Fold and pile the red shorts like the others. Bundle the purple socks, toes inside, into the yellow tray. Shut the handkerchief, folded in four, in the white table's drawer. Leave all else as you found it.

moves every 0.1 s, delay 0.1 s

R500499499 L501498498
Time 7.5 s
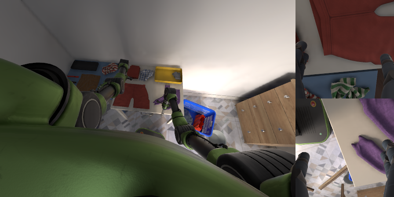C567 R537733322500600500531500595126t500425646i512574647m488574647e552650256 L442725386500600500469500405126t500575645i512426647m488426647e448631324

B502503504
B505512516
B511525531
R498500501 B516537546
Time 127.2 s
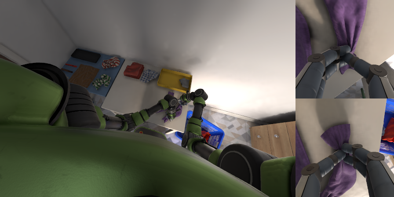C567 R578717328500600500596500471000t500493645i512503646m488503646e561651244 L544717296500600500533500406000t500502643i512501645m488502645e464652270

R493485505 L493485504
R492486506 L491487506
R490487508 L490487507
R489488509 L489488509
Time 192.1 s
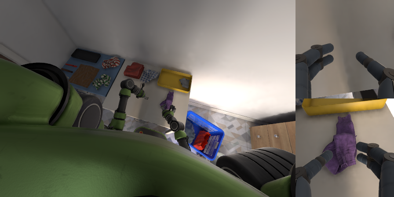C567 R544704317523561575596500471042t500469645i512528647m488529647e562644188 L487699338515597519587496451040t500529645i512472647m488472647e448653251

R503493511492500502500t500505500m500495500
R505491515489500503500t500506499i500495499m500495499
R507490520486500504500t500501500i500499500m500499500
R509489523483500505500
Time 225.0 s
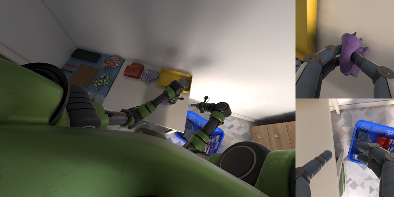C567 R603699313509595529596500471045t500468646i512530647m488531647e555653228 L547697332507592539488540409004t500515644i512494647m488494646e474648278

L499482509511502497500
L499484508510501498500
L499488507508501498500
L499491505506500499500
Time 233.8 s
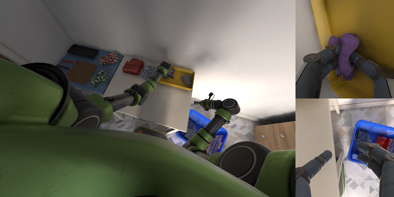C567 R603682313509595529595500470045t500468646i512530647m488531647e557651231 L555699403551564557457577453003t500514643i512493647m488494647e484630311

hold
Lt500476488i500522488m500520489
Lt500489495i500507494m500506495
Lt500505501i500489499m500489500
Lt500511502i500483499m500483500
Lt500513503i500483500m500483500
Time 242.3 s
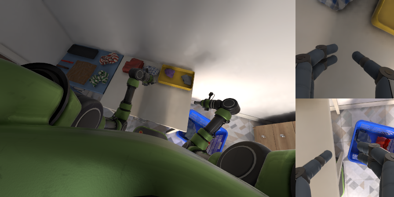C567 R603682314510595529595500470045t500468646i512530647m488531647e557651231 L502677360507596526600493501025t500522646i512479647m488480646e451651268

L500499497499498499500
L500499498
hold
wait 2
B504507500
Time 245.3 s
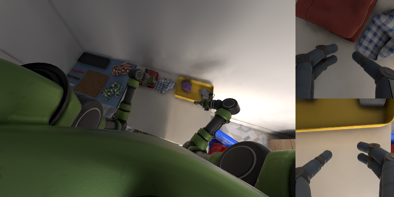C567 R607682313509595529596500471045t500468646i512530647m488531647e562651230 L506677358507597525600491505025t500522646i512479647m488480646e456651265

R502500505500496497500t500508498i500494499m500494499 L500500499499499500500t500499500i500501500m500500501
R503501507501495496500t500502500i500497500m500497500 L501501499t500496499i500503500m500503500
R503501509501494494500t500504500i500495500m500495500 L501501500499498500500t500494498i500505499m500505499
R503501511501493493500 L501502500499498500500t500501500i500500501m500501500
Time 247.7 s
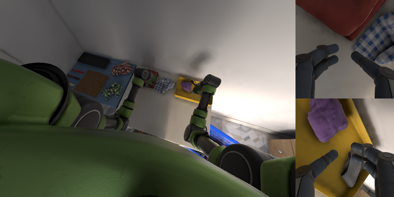C567 R606684352528581551562444555023t500479646i512519647m488519647e570647254 L511683358501599513597496523022t500520645i512481646m488481646e459651270

R483500524498478490500 L504502500498497500500
R482499524497478490500 L504502499498497500500
R482500523497478490500 L504502499498497500500
R480500522496478490500 L504503499498496500500
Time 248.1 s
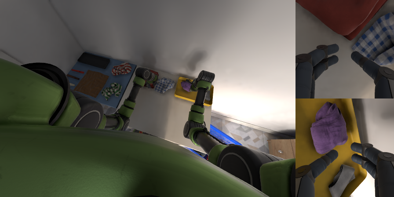C567 R600684360524580555541440569023t500479646i512519647m488519647e570645259 L512684358500599511596497526022t500520645i512481646m488481646e459651271

R479500520496478490500 L504503500498496500500
R478500520496478490500 L504503500498496501500
R477500519496477490500 L504502499498497501500
R477501518495477490500 L504502499498497501500
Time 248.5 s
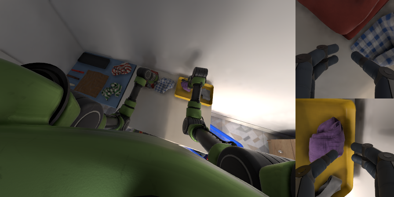C567 R594684367519580557516440579023t500479646i512519647m488519647e568643265 L514685358500600508595498530022t500520645i512481646m488481646e460651272

R476500517495477490500 L504502499498497500500
R475501516494477490500 L505502499498497500500
R475501515494478490500 L505502499498496500500
R474501514494478490500 L505502499498496500500
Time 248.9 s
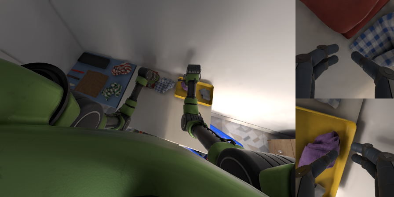C567 R586685372513581557489445582023t500479646i512519647m488519647e566641270 L515686358499600506594499533022t500520645i512481646m488481646e461650273

R474501513494478490500 L504502500498496500500
R474501512493477490500 L504502500498497500500
R473501511493477490500 L504502499498497501500
R473501511493477490500 L505502499498497501500
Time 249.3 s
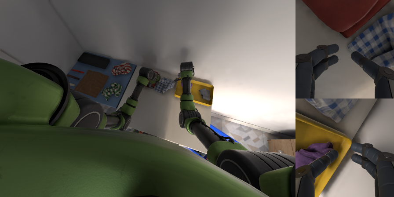C567 R578685377509584553463453580023t500479646i512519647m488519647e562639274 L517687358499600503593500537022t500520645i512481646m488481646e462650274

R473501509492478490500 L505502499499497501500
R474501508492479491500 L505502499499497500500
R475500506492480491500 L505502499499497500500
R477500505493481491500 L504501499499497500500
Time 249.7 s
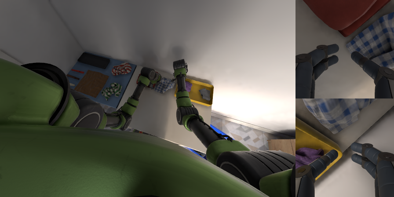C567 R570686380506588548440465572023t500479646i512519647m488519647e559636279 L518688358498600502592502540022t500520645i512481646m488481646e463650275

R478499504493482492500 L504501499499497500500
R480500503493484492500 L504501499499497500500
R482499502494486493500
R485499501494488494500 L503501499499498500500
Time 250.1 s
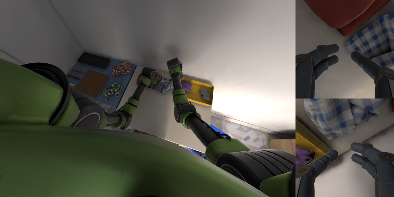C567 R563686381505591542424476561023t500479646i512519647m488519647e555633282 L520688358498600500590502543022t500520645i512481646m488481646e463650276

R487499501495490495500 L503500499499498500500
R489498501496491495500 L503500499
R491498500497492496500 L502500499
R493499499498494497500 L501500499499499500500
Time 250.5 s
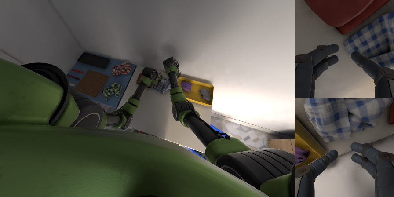C567 R559686382506593537417484553023t500479646i512519647m488519647e552631284 L520689358498600499589503545022t500520645i512481646m488481646e464650276

R496499499 L501500499
R498499499499498499500
hold
hold
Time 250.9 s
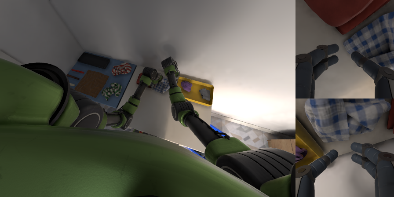C567 R557686382507593536414487550023t500479646i512519647m488519647e551631285 L521689358498600498589503546022t500520645i512481646m488481646e464650277

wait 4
R501499499
hold
hold
R501500501 L501500499
R501502503 L503501500501501500500
R502504508500500499500 L506504501
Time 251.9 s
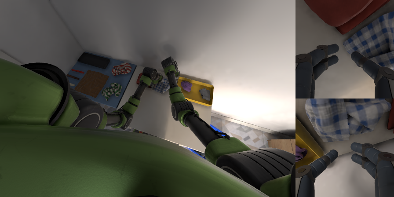C567 R557686382507593536414487549023t500479646i512519647m488519647e551631285 L521689358498600498589503546022t500520645i512481646m488481646e464650277

R502507511 L508506502500502500500
R503508513499500498500 L509508502500503500500
R502511512499500498500 L509509502500503500500
R502511511499500498500 L508511502500503500500
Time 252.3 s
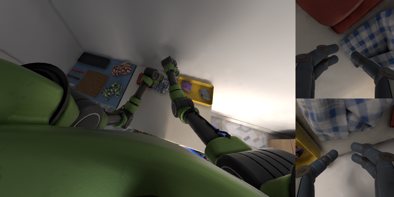C567 R558689386508593535414489549023t500479646i512519647m488519647e551628288 L523691358497600499590503543022t500520645i512481646m488481646e465649278

R501513509499500498500 L507511501500503500500
R501514506499500498500 L505513501500503500500
R501515503 L503513500
R500516500 L502515500500502500500
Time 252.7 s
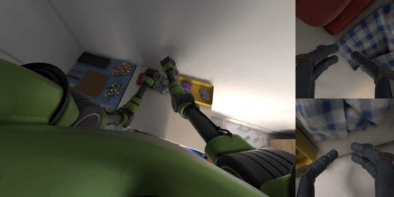C567 R559693389510594534414492550023t500479646i512519647m488519647e550622294 L525695359497600498591503540022t500520645i512481646m488481646e466649279

R500517499 L501515499
R500518498 L500517499
R500518498 L500517499
R500516497 L500515499
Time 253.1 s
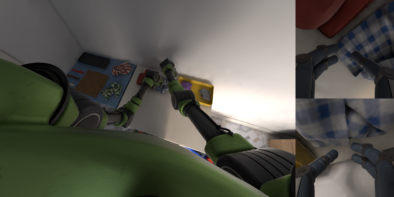C567 R559699389511594533414492550023t500479646i512519647m488519647e549619297 L526700359497600498592503539022t500520645i512481646m488481646e466649279

R500512497 L500511499
R500507498 L500507499
hold
hold
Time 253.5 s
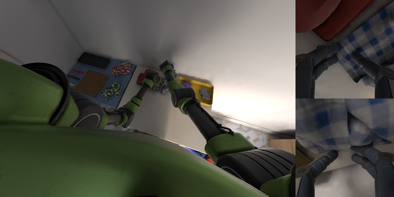C567 R559703389511594534414492550023t500479646i512519646m488519647e549617299 L526703359497600499592503539021t500520645i512481646m488481646e466649279

hold
hold
Rt500505500i500496500m500496500 Lt500497501i500504500m500504500
Rm500495500 Lm500505500
Rt500505500i500495500m500495500 Lt500496500i500504500
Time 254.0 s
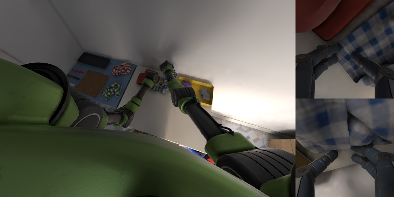C567 R559703389511594534414492550022t500480646i512519646m488519647e549616300 L526703360498600499592503539020t500519645i512482646m488482646e466649280

Rt500506500i500495500m500495500 Lt500495500i500505500m500505500
Rt500505500i500495500m500495500 Lt500495500m500505500
Rt500506500i500495500m500495500 Li500505500m500505500
Rt500506500i500494500m500495500 Lt500496500i500505500m500505500
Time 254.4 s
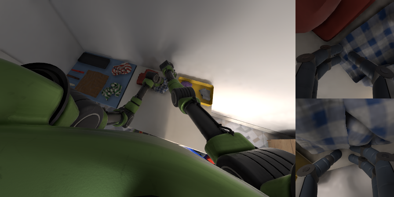C567 R558703389510594534414491550011t500487646i512517647m488513647e549616300 L526703360498600499592503539009t500513645i512487646m488488647e466649279

Rt500506500m500495500 Lt500496501i500505500m500505500
Rt500506500i500494500m500495500 Li500505500m500505500
Rt500506500i500493500m500494500 Lt500496500i500505500m500505500
Rt500505500i500493499m500494500 Lt500496500i500505500m500505500
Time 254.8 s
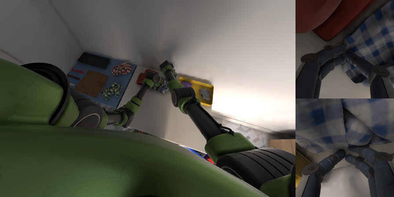C567 R558702389510593534414491550000t500494646i512514647m488507647e549616300 L526703360498600499592503539000t500508645i512492647m488493647e466649280

Ri500492499m500494500 Lt500496500i500505500m500505500
Ri500492499m500495499 Lt500495500i500505500
Lt500489495i500509496m500510496
Ri500493499 Lt500477487i500519490m500519490
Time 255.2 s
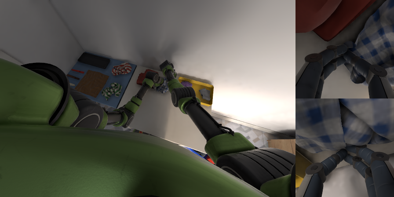C567 R558702389510593534414491550000t500496647i512510647m488504648e549616300 L526703360498600499592503539000t500506646i512496648m488496648e466649280

Ri500493499 Lt500469479i500525485m500527484
Ri500493499 Lt500472481m500524486
Ri500493499
Rt500513493i500490495m500488494
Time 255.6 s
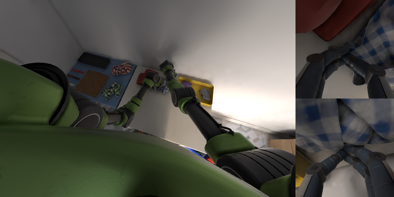C567 R558702390510593534414491550000t500496647i512507648m488504648e549616300 L526704360497600499592503539000t500503645i512499646m488500646e466649280

Rt500524485i500482490m500479489
Rt500531477i500476485m500472483
Rt500529479i500477487m500474484
Rt500526481
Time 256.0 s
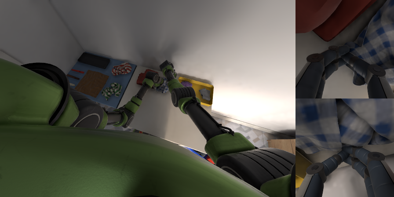C567 R559703389510594534414491550000t500501644i512503645m488500647e549616300 L526704360497600499592503539000t500503645i512499646m488500646e466649280

Rt500521485i500482490m500482489
Rt500517487m500485491
hold
Rt500518487
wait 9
R500496498 L500499498
R501493498 L499497498
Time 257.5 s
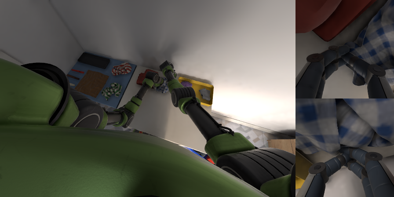C567 R559703389511594534414492550000t500508640i512497643m488492642e549616300 L526704360497600499592503539000t500503645i512499646m488500646e466649279

R501489497 L498493498
R501486496 L497489497
R501483495 L497486497
R501482495 L497485497
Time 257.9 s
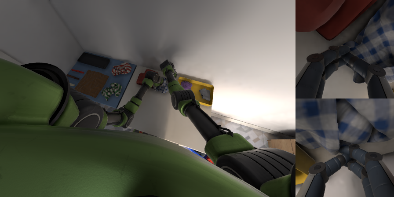C567 R559700388510594534414492550000t500508640i512497643m488492642e549619297 L525701359497600498592503539000t500503645i512499646m488500646e466649279

R502481495 L497485498
R502482495 L497485497
R502482496 L497485498
R502482496 L497485497
